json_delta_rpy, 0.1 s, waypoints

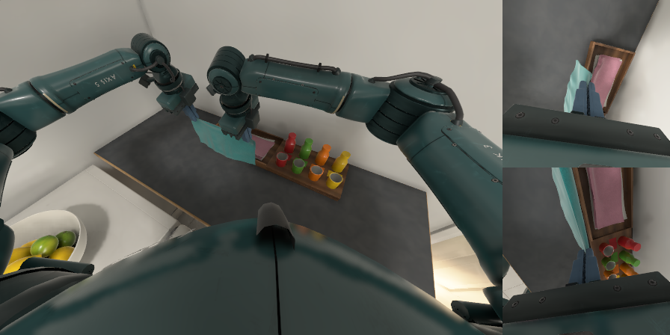R 478 58 199, 27 -12 -96, 87 -39 29, 2. L 563 246 196, 27 -11 -96, 88 -38 30, 2. Base. Head 6 52. Camera 104 8 529, 62 6 -78, 10 -99 0

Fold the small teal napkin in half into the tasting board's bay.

{"right": {"position": {"x": 52.6, "y": -18.3, "z": -0.4}, "rotation": {"roll": -3.5, "pitch": -7.9, "yaw": 0.3}, "grip": 0.03}, "left": {"position": {"x": 52.7, "y": -18.8, "z": 0.6}, "rotation": {"roll": -3.5, "pitch": -8.0, "yaw": 0.2}, "grip": 0.03}, "head": {"pan": -0.2, "tilt": -0.1}}
